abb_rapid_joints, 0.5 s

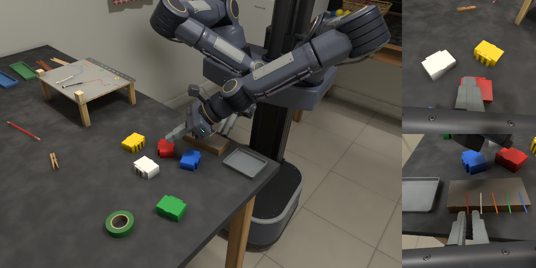R joints -7 82 39 121 40 -93 134, 419 47 28, 80 2 -61, 3 -100 0, 9. L joints 16 64 35 99 31 -9 84, 580 -34 63, 50 -63 -60, -78 -62 0, 0. Torso joints 497. Camera 1122 426 603, -67 -44 -59, -57 82 2
T_ROB_R: MoveAbsJ [-7.3,82.2,39.1,121.2,40.3,-93.4,134.1], vmax, fine, tool0;
T_ROB_R: g_MoveTo 9.2;
T_ROB_L: MoveAbsJ [16.0,63.7,34.9,98.7,30.9,-9.4,83.5], vmax, fine, tool0;
T_ROB_L: g_MoveTo 0.0;
Set_torso [496.7];

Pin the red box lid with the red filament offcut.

T_ROB_R: MoveAbsJ [-7.4,82.2,39.2,121.2,40.5,-93.4,134.0], vmax, fine, tool0;
T_ROB_R: g_MoveTo 0.2;
